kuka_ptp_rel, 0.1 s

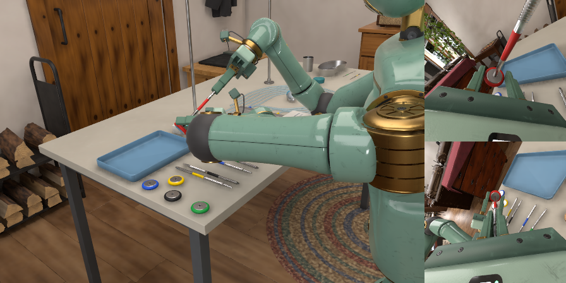R joints 63 21 -13 109 -150 116 165, 593 -117 223, 38 72 -58, 51 -69 -51, 7. L joints 99 0 -107 91 47 -130 -73, 644 -21 146, 98 20 -7, 9 -66 -75, 44. Torso joints 182. Camera 108 762 536, 45 -78 -42, -88 -48 -5

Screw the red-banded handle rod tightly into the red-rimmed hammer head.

R: GRIP(18.1)
L: GRIP(34.1)
